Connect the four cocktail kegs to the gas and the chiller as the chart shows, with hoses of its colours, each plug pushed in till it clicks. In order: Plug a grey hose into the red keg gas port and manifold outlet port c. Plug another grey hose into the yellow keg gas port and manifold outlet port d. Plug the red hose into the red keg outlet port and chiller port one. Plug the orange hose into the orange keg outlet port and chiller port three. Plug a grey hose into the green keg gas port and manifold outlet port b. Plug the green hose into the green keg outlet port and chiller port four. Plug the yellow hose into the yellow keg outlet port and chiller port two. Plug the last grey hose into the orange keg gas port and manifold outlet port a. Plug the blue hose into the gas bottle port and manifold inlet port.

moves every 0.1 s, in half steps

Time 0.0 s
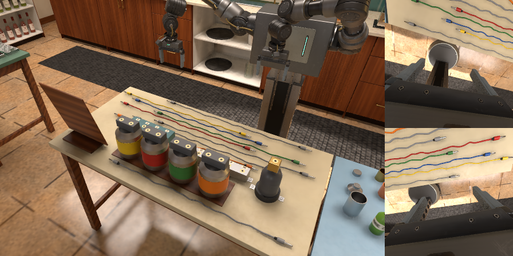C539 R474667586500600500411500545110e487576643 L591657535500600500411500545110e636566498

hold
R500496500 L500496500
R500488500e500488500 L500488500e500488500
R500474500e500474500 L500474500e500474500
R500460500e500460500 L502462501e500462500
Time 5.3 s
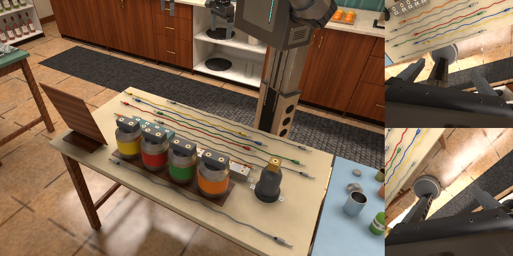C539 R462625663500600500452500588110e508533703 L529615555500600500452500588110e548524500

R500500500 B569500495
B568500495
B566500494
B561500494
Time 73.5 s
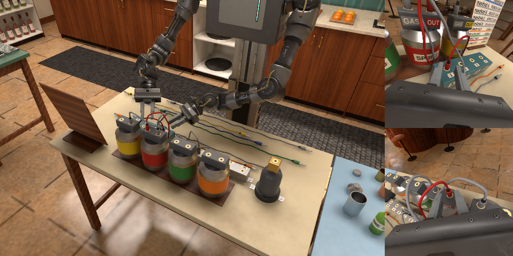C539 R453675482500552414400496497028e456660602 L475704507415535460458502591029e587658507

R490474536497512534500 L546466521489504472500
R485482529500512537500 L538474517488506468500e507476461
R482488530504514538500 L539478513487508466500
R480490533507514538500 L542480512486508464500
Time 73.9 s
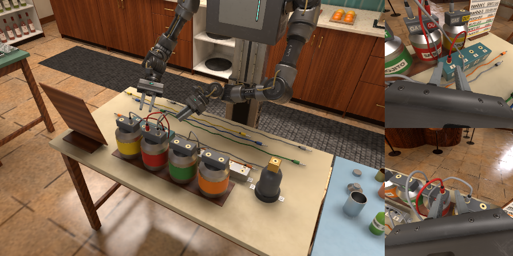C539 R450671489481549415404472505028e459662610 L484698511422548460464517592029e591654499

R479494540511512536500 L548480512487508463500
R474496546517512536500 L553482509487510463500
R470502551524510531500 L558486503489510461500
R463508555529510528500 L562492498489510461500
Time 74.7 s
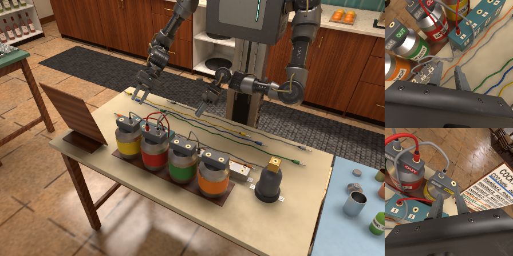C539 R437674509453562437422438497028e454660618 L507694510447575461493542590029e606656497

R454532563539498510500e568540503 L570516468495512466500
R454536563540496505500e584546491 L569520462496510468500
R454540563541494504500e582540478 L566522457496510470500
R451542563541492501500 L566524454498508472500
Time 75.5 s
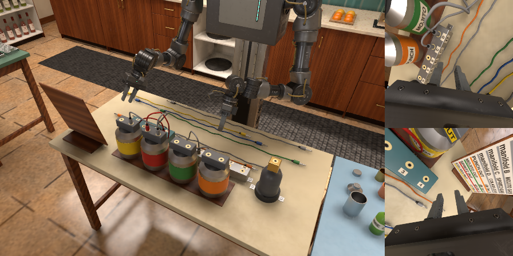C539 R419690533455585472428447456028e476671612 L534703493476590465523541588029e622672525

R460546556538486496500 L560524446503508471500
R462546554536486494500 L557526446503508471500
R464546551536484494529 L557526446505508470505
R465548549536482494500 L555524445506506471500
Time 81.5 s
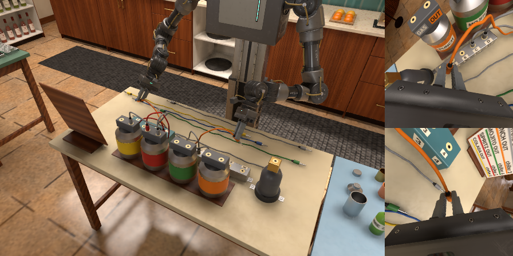C539 R431705556452579463426441470014e458654654 L544692468462576446474547584014e637668520

R531488439464500477500 L438462465498486527500
R527488438466500476500 L439460461499488526500
R521488439468500473500 L443460459501490527500
R520486440469500471500 L451460458502490525500
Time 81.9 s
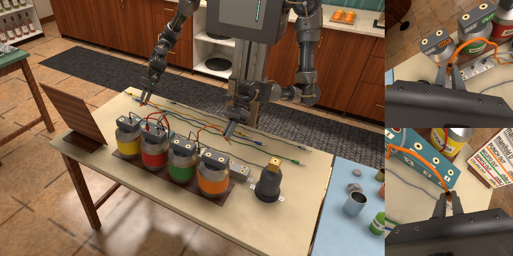C539 R437703544464575445416448483014e465660651 L532684460455568442459542581014e627669519

R515484442471498470500 L456462459505492525500
R514484444472498468500 L460460458505494525500
R509484447472500468500 L464462459506494526500
R507486448472502468500 L467464459508494528500
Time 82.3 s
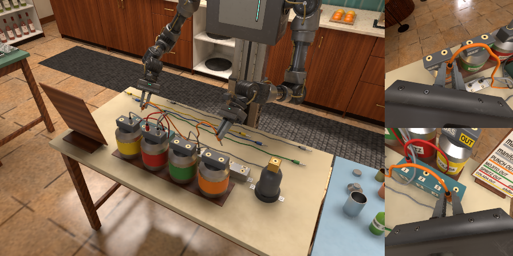C539 R439700533479569431407464492014e462661646 L524677452446561442449531580014e614671524

R506486453475502468500 L469466460511496528500
R507486456475500468500 L473470461511498528500
R504488456476500466500 L476472461513498527500
R504496456478502468500 L479474461515498529500
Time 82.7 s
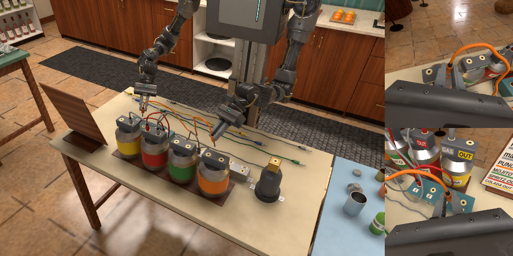C539 R440697524493559420401485497014e462662641 L519671444437555445443514581014e601670526

R503508460481502473500 L480488465513498525500
R503522469486502480500 L484506470510498519500
R503528481492502488500 L492520482
R502526494 L499522492
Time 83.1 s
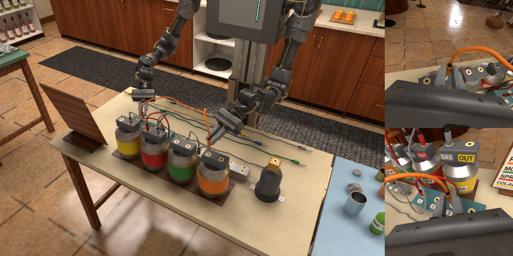C539 R441701517500551414400500499014e464664635 L515671438430550448441501580014e596668524

R502516501 L503516500500500500500
hold
hold
R500500500
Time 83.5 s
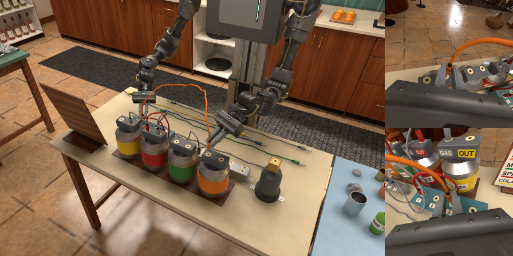C539 R441703517500551414400500500014e465665635 L515673438430550448441500580014e597669524

hold
R500500500
hold
hold
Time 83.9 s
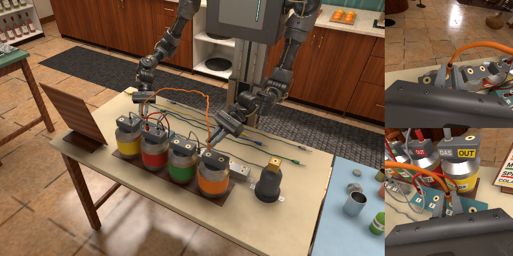C539 R441703517500551414400500500014e465665635 L515673438430550448441501580014e597669524

hold
hold
hold
hold
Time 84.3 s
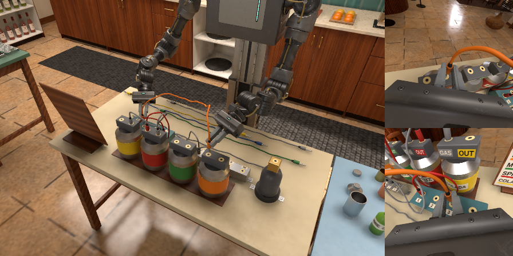C539 R441703517500551414400500500014e465665635 L515673438430550448441501580014e597669524

hold
hold
hold
hold
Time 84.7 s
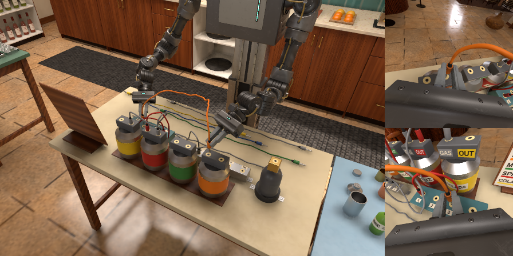C539 R441703517500551414400500500014e465665635 L515673438430550448441501580014e597669524

hold
hold
hold
hold
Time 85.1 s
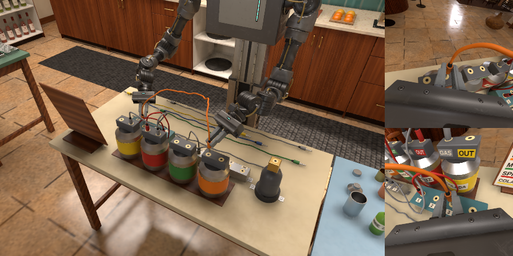C539 R441703517500551414400500500014e465665635 L515673438430550448441501580014e597669524

hold
hold
hold
hold
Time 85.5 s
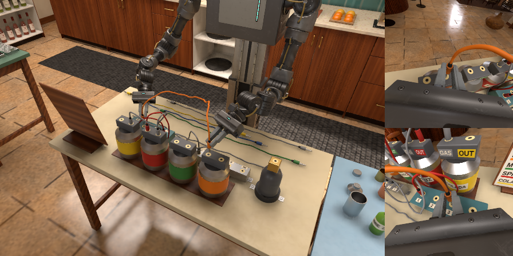C539 R441703517500551414400500500014e465665635 L515673438430550448441501580014e597669524

hold
hold
hold
hold
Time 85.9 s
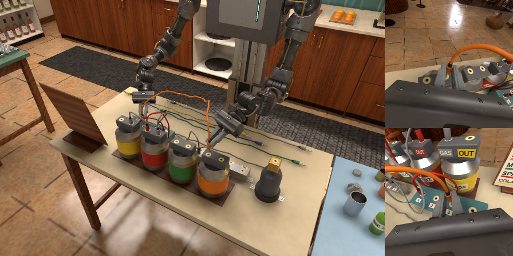C539 R441703517500551414400500500014e465665635 L515673438430550448441501580014e597669524

hold
hold
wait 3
R500504497 L497504500
R500510497 L496508499
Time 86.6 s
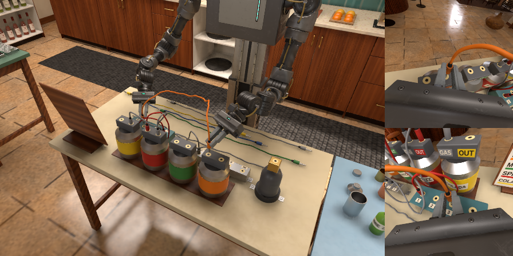C539 R441703517500551414400500500014e465665635 L515674438430550448441501581014e597669524

R500514497 L497512500
R500514500 L500514500
R500510500 L502512501
R500506500 L500506500
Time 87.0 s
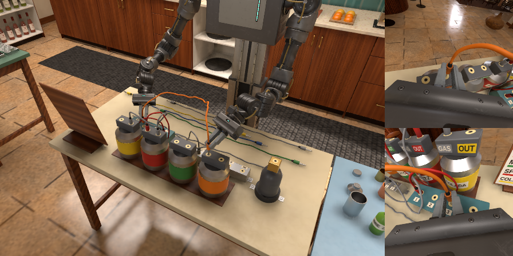C539 R441706517500551414400500500014e465665634 L515675438430549448441501580014e597669525

R500504500
hold
hold
L502504501
L502504501
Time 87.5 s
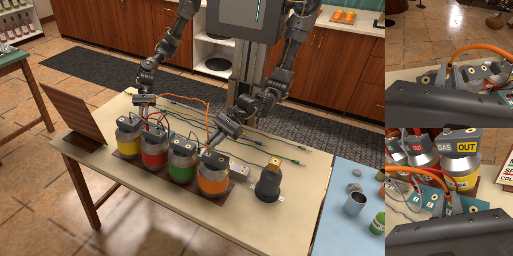C539 R441706517500551414400500500014e465665634 L515676438430549448441501580014e597669525

hold
L502496501
L502490501
L498488499
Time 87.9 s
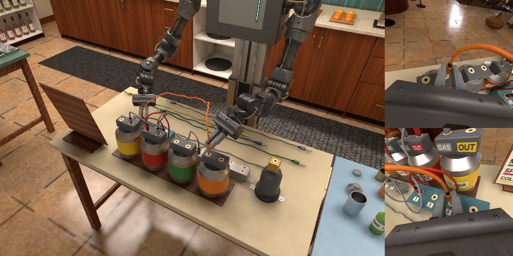C539 R441706517500551414400500500014e465665634 L515675438430550448441501580014e597669525

L495490496
L495498496
L498504499
L500510500
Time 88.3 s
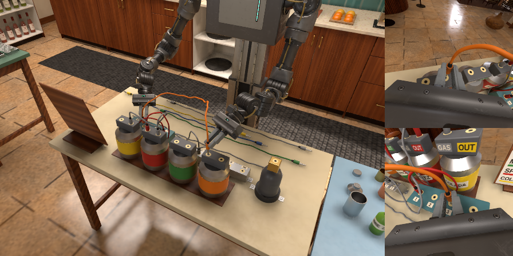C539 R441706517500551414400500500014e465665634 L514674437430550448441501580014e596668524

L500512500
L500508500
L500504500
L500504500
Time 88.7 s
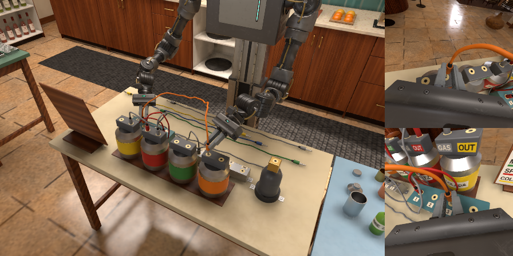C539 R441706517500551414400500500014e465665634 L514676437430550448441501580014e597669524

L500504500
hold
hold
hold
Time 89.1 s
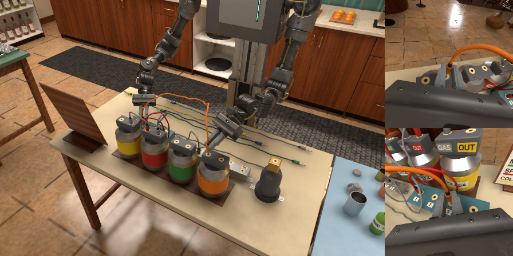C539 R441706517500551414400500500014e465665634 L514676437430550448441501580014e597669524

R500508500 L497510500
R500520500 L499518502
R500530500 L500530503
R500536500 L500536503
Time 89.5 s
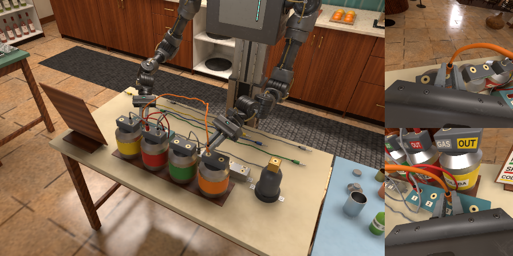C539 R441709517500551414400500500014e466665633 L514678437430549448440501580014e598669525

R501540498 L499546502
R500542500 L497546500
R501538498 L497544500
hold
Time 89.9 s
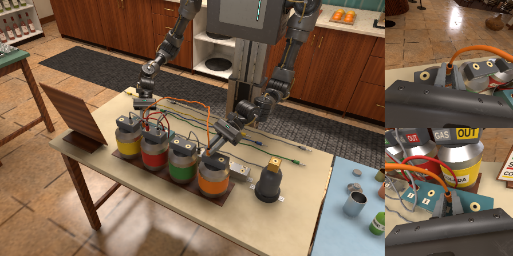C539 R441713517500549413400499500014e467666632 L515683438430547447440501580014e599670526

R500512500 L497512500
R500500500 L496500499
R500498500 L496498499
hold
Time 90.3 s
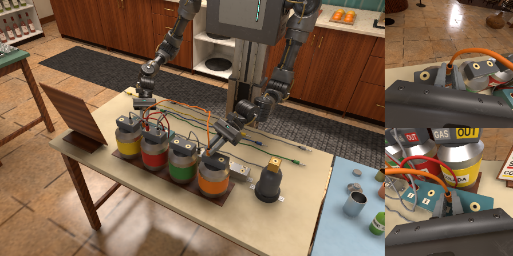C539 R441713517500551414400500500014e467666633 L515683438430550448441500580014e599670526

hold
hold
hold
hold
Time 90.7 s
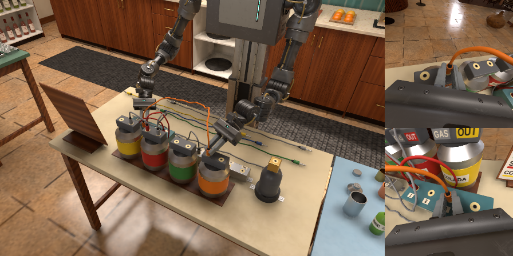C539 R441713517500552414400500500014e467666632 L515683438431550448440501580014e598670526

hold
hold
R501498498498500499514 L497498500500500503515
hold
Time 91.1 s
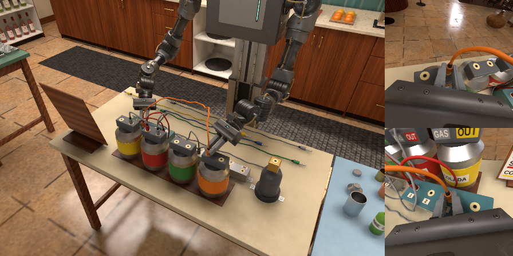C539 R441713517500552414400500500014e467666632 L515683438431550448440500580014e598669526

hold
L500498500500500500500
hold
hold
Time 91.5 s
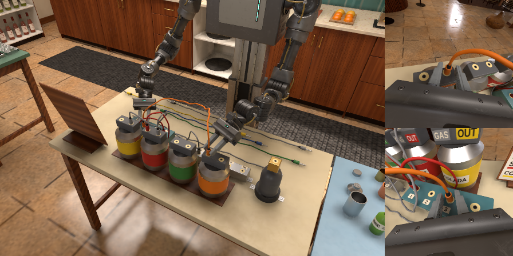C539 R441712516500551414400500500028e467666632 L514682438430550448440500580029e598669526

R500496506 L503496503
R498488514 L509490508
R498474530500500503500 L524478518498500499500
R500458550502500504500 L543464529498500496500
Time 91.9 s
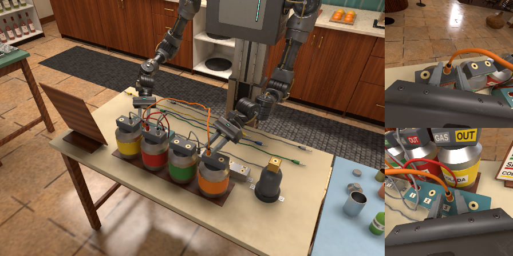C539 R441710519500551414400500500028e466665635 L516680439430550448440500580029e599670527

R499456557505500512500 L552468534495502490500
R495468549510502522500 L550492527491502479500
R493486533515502531500 L543520521488502471500
R493496523518504534500 L538534514486502467500
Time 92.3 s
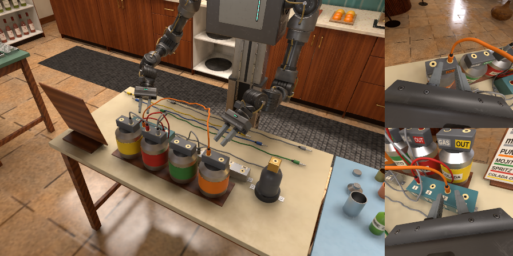C539 R440704529492556418401487500028e466663645 L526678445436555446442512581029e606672530

R492500519521504534500 L536540513487504466500
R493502520522504532500 L541542514490504465500
R493502520524504534500 L545542518493506465500
R495502522525504532500 L550544522494506464500
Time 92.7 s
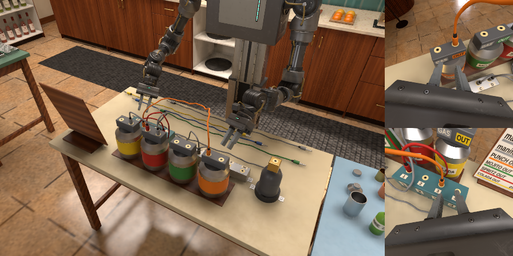C539 R438704533477564427406465499028e469663647 L534686448449564443449530581029e616673530

R495504522526504531500 L553546522496508462500
R495504522529504528500 L556546521496510462500
R493506523529502525500 L558544521499510462500
R493506523530502523500 L563542522501510462500
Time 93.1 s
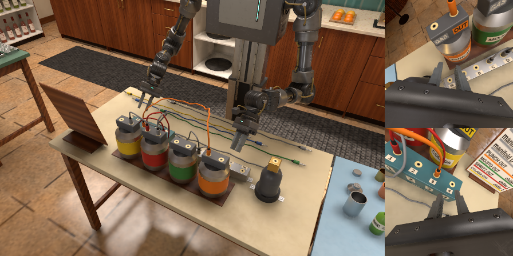C539 R437704537462571440415448492028e472665646 L544695452463574444464544582029e628671525

R492508525531500519500 L564538521504512461500
R492508525534498516500 L564536521506514463500
R488508524534496513500 L562532519508514462500
R488510524533496510500 L564530518510516464500
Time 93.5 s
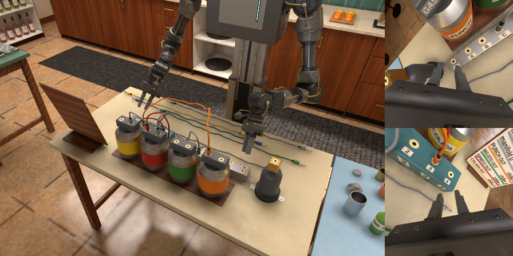C539 R436706542455577456421442479028e469664643 L557702456478583449483548586029e634670524

R486510522533494507500 L562526514510516464500
R487512521534492503500 L561524512512516465500
R487512521534488500500 L559522508513516466500
R487512521534486497500 L557522507515518468500
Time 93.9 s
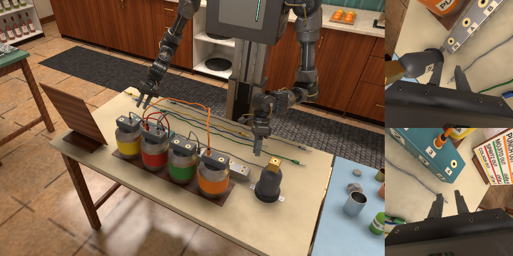C539 R433708546454584472425446461028e468665639 L569707458494590457505543590029e632672528

R486512520534484495529 L554520504515518468528
R487514518533482492500 L551518502516518469500
R486516517532480490500 L545516499516518469500
R486516517532478490500 L543518500518520470500
